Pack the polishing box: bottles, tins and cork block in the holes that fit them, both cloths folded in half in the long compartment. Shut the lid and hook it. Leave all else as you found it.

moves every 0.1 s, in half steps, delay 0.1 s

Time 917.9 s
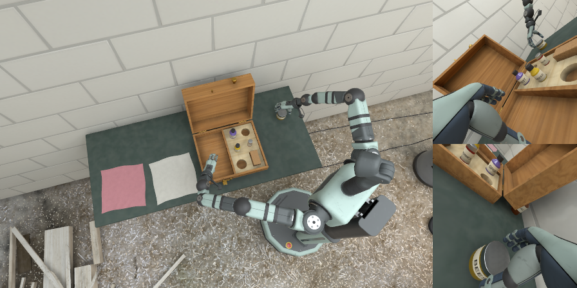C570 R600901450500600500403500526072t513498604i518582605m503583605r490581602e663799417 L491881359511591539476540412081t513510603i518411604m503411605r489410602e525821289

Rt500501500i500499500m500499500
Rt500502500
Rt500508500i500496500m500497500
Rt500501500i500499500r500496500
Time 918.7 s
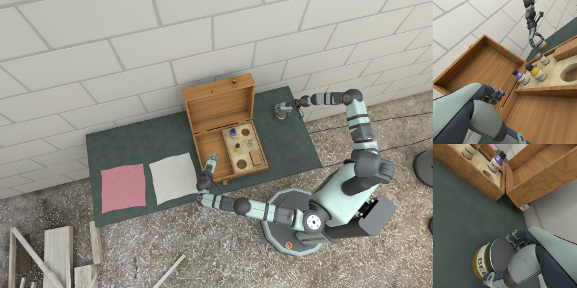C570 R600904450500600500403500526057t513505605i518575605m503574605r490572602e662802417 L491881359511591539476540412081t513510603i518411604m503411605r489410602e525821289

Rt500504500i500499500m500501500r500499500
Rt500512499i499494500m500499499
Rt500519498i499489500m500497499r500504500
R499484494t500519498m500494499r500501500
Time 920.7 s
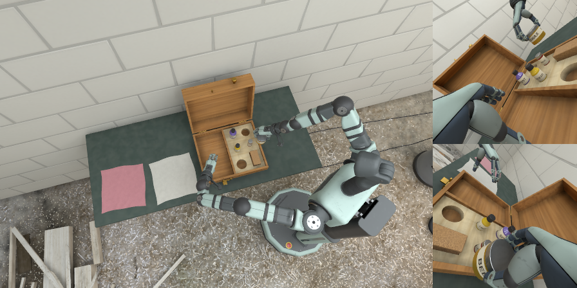C570 R557873394500600500403500526054t513507605i518573605m503573605r489567602e636776392 L491882359511591539476540412081t513510603i518411604m503411605r489410602e525821289

R433496417
R433498420
R433502420
R440514428500500500500
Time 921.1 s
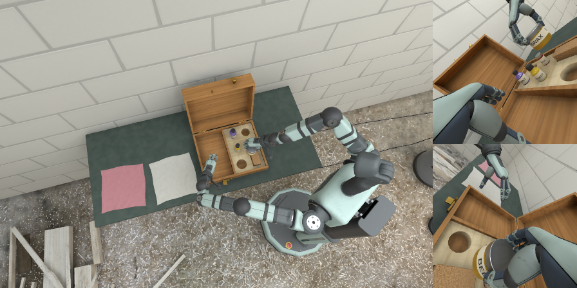C570 R542873376500600500404500526054t513507605i518573605m503573605r489567602e623779380 L490882359511591539476540412081t513510603i518411604m503411605r489410602e525821289

R451532442e450556472
R467550461t500520498i499489500e459570500
R485564480e469576516
R497562495e480572525
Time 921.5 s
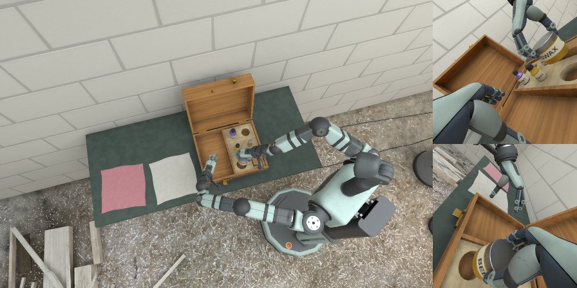C570 R532882365500600500403500526054t513507605i518574605m503573605r489567602e612789374 L490881359511591539476541412081t513510603i518411604m503411605r489410602e525821289

R503552500e486556517
R503534500e489538507
R503516497e493520499
hold
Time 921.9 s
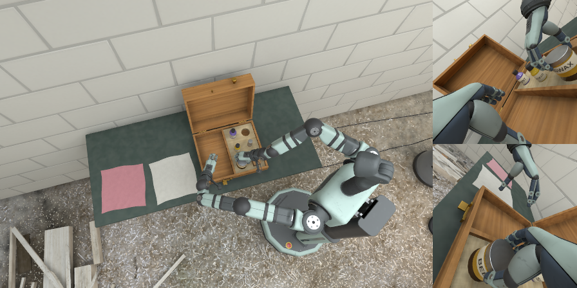C570 R532892364500600500403500526054t513507605i517574605m503573605r489567602e609800377 L490882359511591539476540412081t513510603i518411604m503411605r489410602e525821289

hold
hold
hold
R504496501
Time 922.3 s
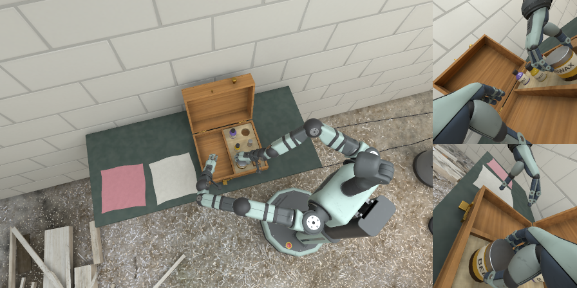C570 R532892364500600500403500526054t513507605i517574605m503573605r489567602e609801377 L490882359511591539476540412081t513510603i518411604m503411605r489410602e525821289

R504496501
R504496501
R504496501
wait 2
R503506500497500500500
R503516500496500499500t499520497m501493499
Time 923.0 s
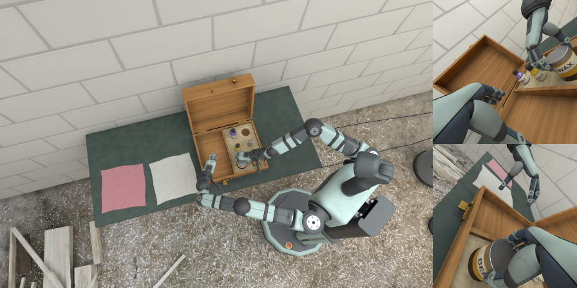C570 R532892365500600500403500526054t513507605i517574605m503573605r489567602e609800378 L490882359511591539476540412081t513510603i518411604m503411605r489410602e525821289

R503526500
R503530500
R503530500499500502500e493534505
R503526500e496540512
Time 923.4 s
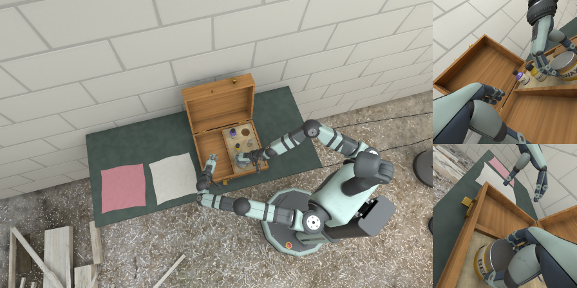C570 R532898365500600498403501526054t512507604i518573605m503574605r489567602e608804378 L490882359511591539476540412081t513510603i518411604m503411605r489410602e525821289

R504514501e500526510
Re497514503
R503498500
hold
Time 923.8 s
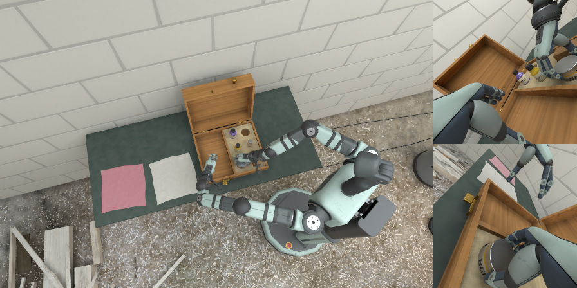C570 R532901365500600498403501526054t512507604i518573605m503574605r489567602e608809380 L490881359511591539476540412081t513510603i518411604m503411605r489410602e525821289

Rt501515499i500491500m501495500r500499500
Rt500505500i500497500m500498500
R503496500t500499500i500501500m500501500r500501500
hold
R503494500i500501500m500501500r500502500
Rt500499500i500501500m500501500r500502500
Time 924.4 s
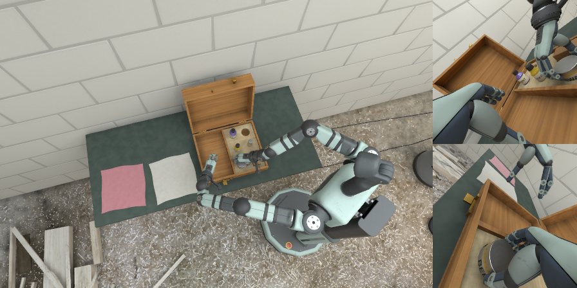C570 R532901365500600498403501526057t512505604i518575605m504575605r489568602e608809380 L490882359511591539476540412081t513510603i518411604m503411605r489410602e525821289

R504490501t500498500i500503500m500503500r500503500
R506466502t500492500i500507500m500506500r500508500
R512438507t501497500i500502500m500502500
R533428526500500503500t501496500i500503500m500504500r500509500
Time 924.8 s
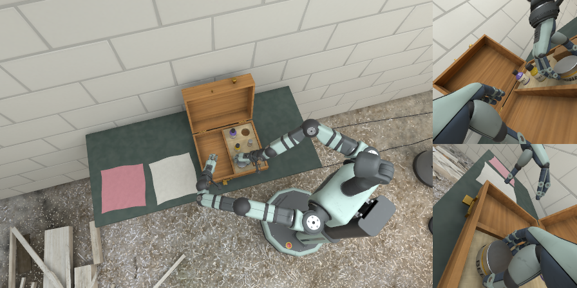C570 R532898365500600498403500526064t512502605i518579606m503578605r489572602e609806380 L490882359511591539476540412081t513510603i518411604m503411605r489410602e525821289

R556436545499500504500m500502500
R574460565499500507500i500501500m500501500
R583484572499500507500
R585496577499500507500e577490573
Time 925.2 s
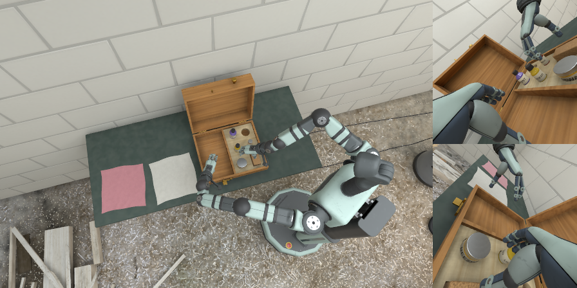C570 R541885374497600498404497526071t512498605i518581606m503581605r489581602e619794390 L491881359511591539476541412081t513510603i518411604m503411605r489410602e525821289

R583500575499502507500e584496571
R584500574499502507500e589500565
R584498574499500507500
R585498577499500507500
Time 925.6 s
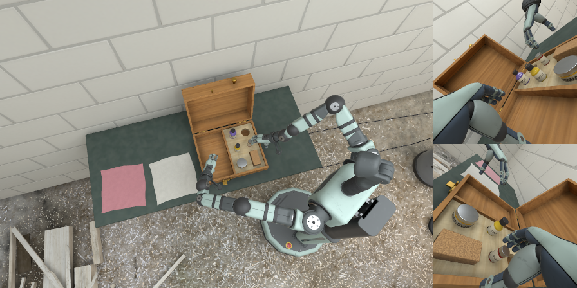C570 R558885390491600498404492527070t512498605i518581606m503581605r489581602e637792405 L490882359511591539476540412081t513510603i518411604m503411605r489410602e525821289

R585498577498500509500
R585500577498502509500
R583500575499502507500
R583498575499500507500
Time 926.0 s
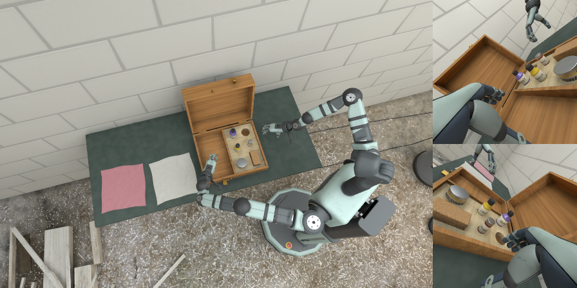C570 R576885406485599497405487527070t513498605i518581606m503581605r489581602e660794414 L491881359511591539476540412081t513510603i518411604m503411605r489410602e525821289

R583498575499500507500e606528512
R583500575499500507500e604532505
R585500577499502507500
R583500578501502508500
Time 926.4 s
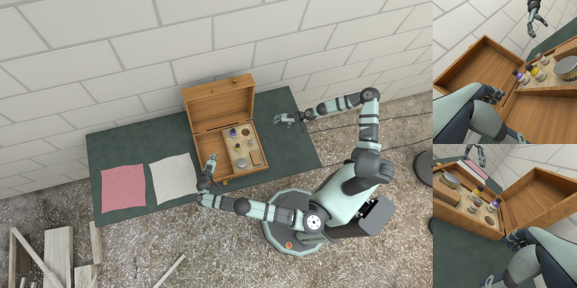C570 R593885422480598496406482528070t513498605i518581606m503581605r489581602e683799417 L491881359511591539476540412081t513510603i518411604m503411605r489410602e525821289

R582500577501500508500
R582500574499500507500
R583498575499500507500
R583498575501502506500
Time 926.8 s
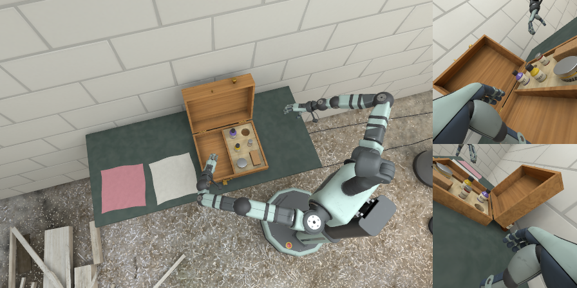C570 R610885439474597496407476528070t513498605i518581606m503581605r489581602e701805413 L491881359511591539476540412081t513510603i518411604m503411605r489410602e525821289

R582500574501502506500
R577500570499500507500e526528490
R570500562501500506500
R556500548500502503500
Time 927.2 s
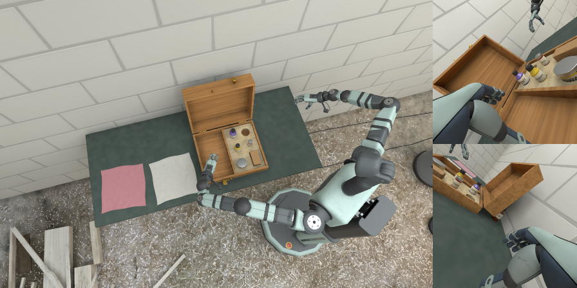C570 R627885455469595495409472529070t513498605i518581606m503581605r489581602e711811410 L491881359511591539476540412081t513510603i518411604m503411605r489410602e525821289

R540496533500502503500
R523496516
hold
R500498497
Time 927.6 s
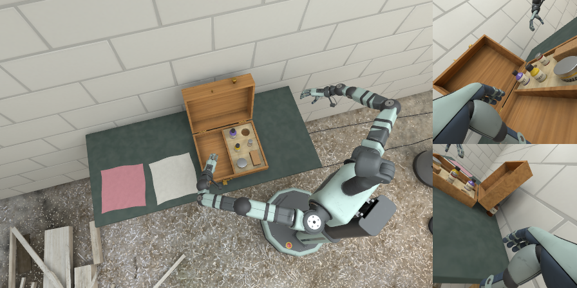C570 R636885463467594496410469530070t513498605i518581606m503581605r489581602e712813409 L491881359511592539476540412081t513510603i518411604m503411605r489410602e525821289

hold
hold
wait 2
R499496494
R499496492 L499500494
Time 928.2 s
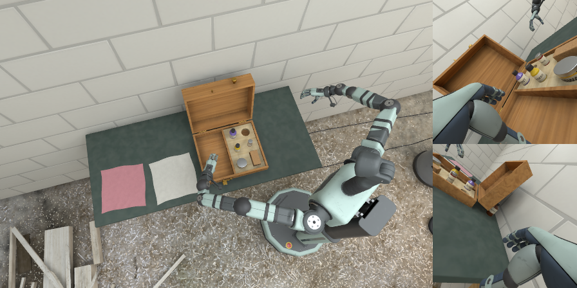C570 R636885463467594496410470530070t513498605i518581606m503581605r489581602e712813409 L491881359511592539475540412081t513510603i518411604m503411605r489410602e525821289

hold
R501498496
hold
hold
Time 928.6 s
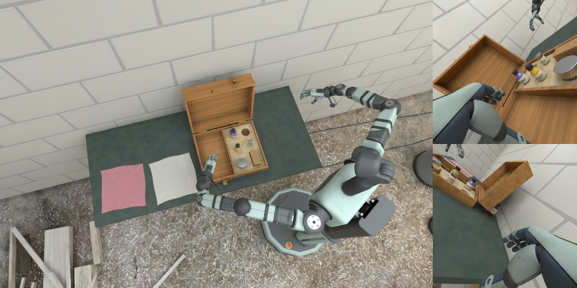C570 R636885462467594496409470530070t513498605i518581606m503581605r489581602e713813409 L490882359511591539476540412081t513510603i518411604m503411605r489410602e525822289

B501500501
B507502506
B518506515
B530511525
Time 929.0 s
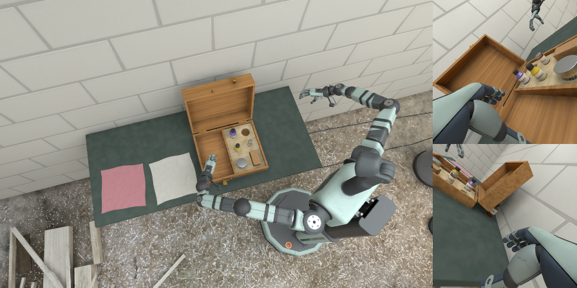C570 R633885463467594495409469529070t513498605i518581606m503581605r489581602e711813410 L489881358510591539476540412081t513510603i518411604m503411605r489410602e524822289

B539514534
B544516539
B547517541
L504494495502500501500 B546517539
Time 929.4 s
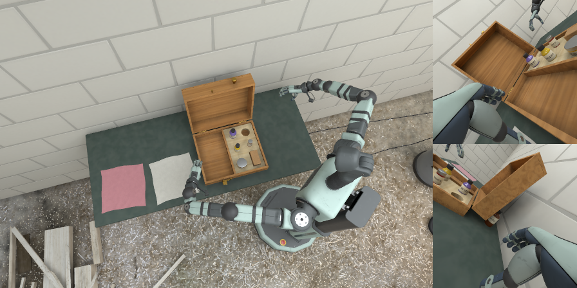C570 R599885469468594492407470519070t513498605i518581606m503581605r489581602e685813422 L466882349507592540486540410081t513510603i518411604m503411605r489410602e511823284

B541515535
B532512529
B522508520
B510504510
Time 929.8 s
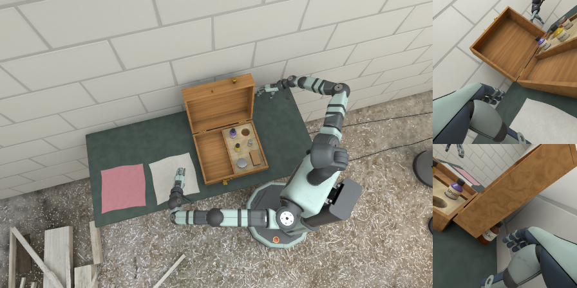C570 R566885470469594489405470510070t513498605i518581606m503581605r489581602e656813433 L446882338503591540495541409081t513510603i518411604m503411605r489410602e496821277

hold
hold
hold
hold
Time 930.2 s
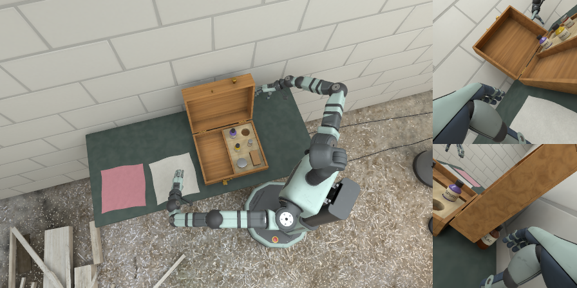C570 R565885469468594489405469509070t513498605i518581606m503581605r489581602e651814434 L446881336502591541495541409081t513510603i518411604m503411605r489410602e494821276

hold
hold
L504498498
hold
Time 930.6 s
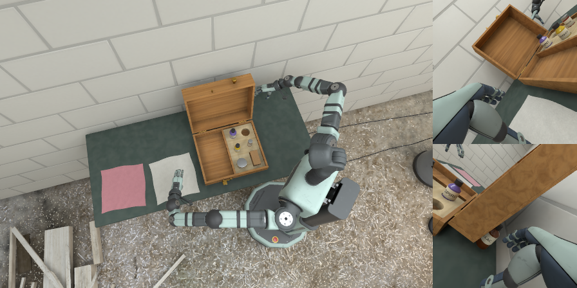C570 R564885470469594488405470509070t513498605i518581606m503581605r489581602e651813434 L445882337502591540495541409081t513510603i518411604m503411605r489410602e494822276

hold
hold
R479496501496498499500 L518496522497502500500
R455496502490496500500 L536494547494506501500
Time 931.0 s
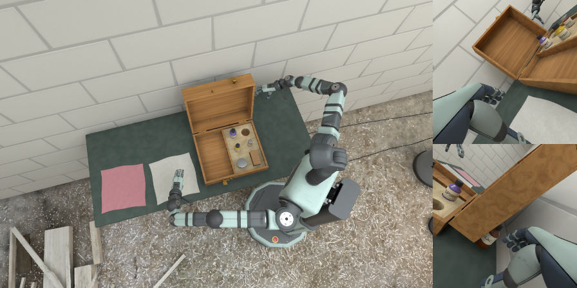C570 R564885470469594488405470509070t513498605i518581606m503581605r489581602e651813434 L445881337502591540495540409081t513510603i518411604m503411605r489410602e494821276

R438498504487494500500 L550488569492508501500
R435498504487494500500 L557488579490508502500
R433496500489494501500 L561484583489508504500
R437498495490496502500 L564486583489508501500
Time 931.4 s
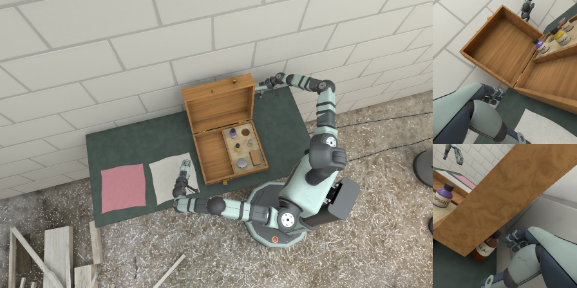C570 R550885471470593478405471508070t513498605i518581606m503581605r489581602e636813438 L456880352503594534490534407081t513510603i518411604m503411605r489410602e496809288

R442500492493496502500 L562486582489508501500
R445500489 L562486582489510501500
R446500487 L561486583489510501500
R449502484500500500500 L561486583490508502500
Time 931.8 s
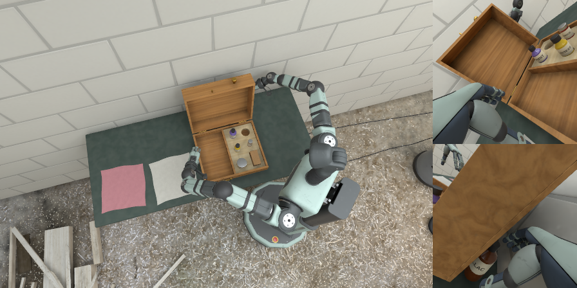C570 R537885469470591473405470507070t513498605i518581606m503581605r489581602e624816439 L469877370504597526483526405081t513510603i518411604m503411605r489410602e503800303

R456502485 L561486583490508502500
R463500488 L561486580492508501500
R479500491 L555486575492508501500
L549488566492508501500
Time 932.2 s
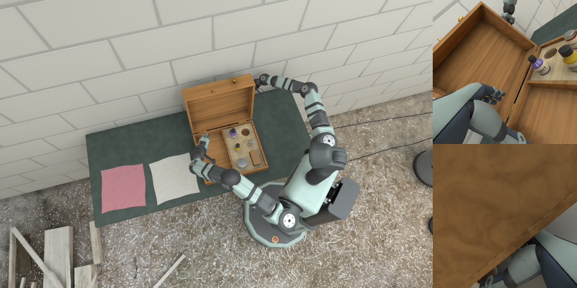C570 R528886467470591473405470507070t513498605i518581606m503581605r489581602e616818438 L482875388504598518477519404081t513510603i518411604m503411605r489410602e511796315

L541492551493506502500
R503496497 L531492535496504502500
L515494517
hold
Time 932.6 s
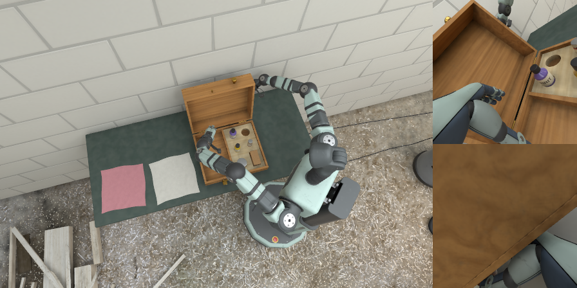C570 R528887467470591473405470507070t513498605i518581606m503581605r489581602e615818438 L489873398503599513473514405081t513510603i518411604m503411605r489410602e516797322

L501500496
hold
R501500496
R501514493503502497500
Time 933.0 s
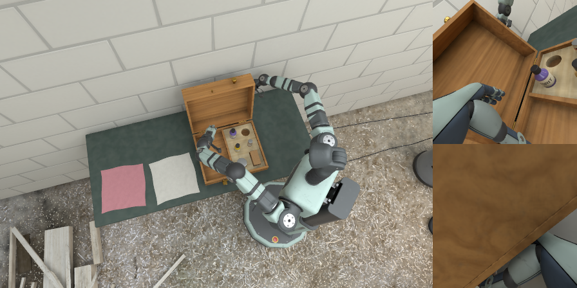C570 R528887467470591473405470507070t513498605i518581606m503581605r489581602e615818438 L489874398504599514473514405081t513510603i518411604m503411605r489410602e516797323

R500532490504502495500t500502500i500499500m500498500r500499500
R502542488t500503500m500499500
R502542491503500497500t500509501i500496501m500497500
R501538493t500501500i499500500m500499500
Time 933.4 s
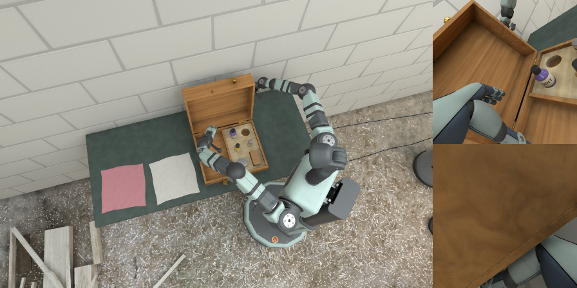C570 R528894466472593475404473507067t513500605i518580606m503580605r489580602e614821438 L489873398503599514473514405081t513510603i518411604m503411605r489410602e516797323

R501532493t500498500i500500499
R502518494i500501499m500501500
R503504497
hold
